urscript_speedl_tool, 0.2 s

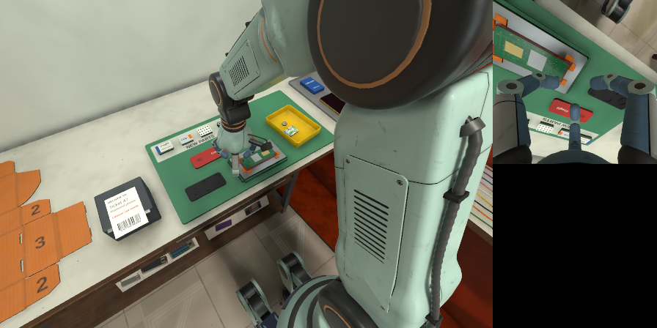R -31 525 392, 0 100 0, -84 0 -54, 51, tips 0 -34 135, 29 16 135, -29 17 134. Base. Camera 1384, 0 81 59, 100 0 0

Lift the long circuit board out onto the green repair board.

speedl(in_tool([0.000, -0.225, -0.001, 0.00, 0.00, 0.00]), a=5)
rq_move(164)
set_thumb([0.000, 0.000, 0.000])
set_index([0.000, 0.000, 0.000])
set_middle([0.000, 0.000, 0.000])
set_base([0.000, 0.000, 0.00])
